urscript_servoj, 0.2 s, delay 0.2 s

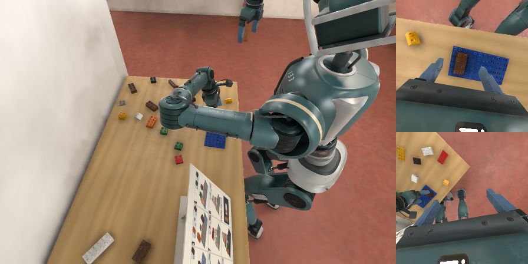R joints 125 47 -105 102 115 -97 53, 429 -217 321, 0 0 -100, 0 -100 0, 110. L joints 88 28 -104 102 106 -72 -82, 367 47 77, -31 -18 -93, -50 86 0, 84. Torso joints 326. Base. Camera 5 652 815, 38 -48 -79, -77 -64 2
servoj([2.1849, 0.8273, -1.8266, 1.7826, 2.0114, -1.6873, 0.9273]) # right
rq_move(0) # right
servoj([1.5347, 0.4933, -1.8111, 1.7717, 1.8580, -1.2512, -1.4274]) # left
rq_move(59) # left
set_torso([0.326])
set_base([0.000, 0.000, 0.0000])

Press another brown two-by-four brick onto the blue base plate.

servoj([2.1842, 0.8278, -1.8272, 1.7844, 2.0106, -1.6862, 0.9282]) # right
servoj([1.3691, 0.5106, -1.6083, 1.7725, 1.7301, -1.3960, -1.3897]) # left
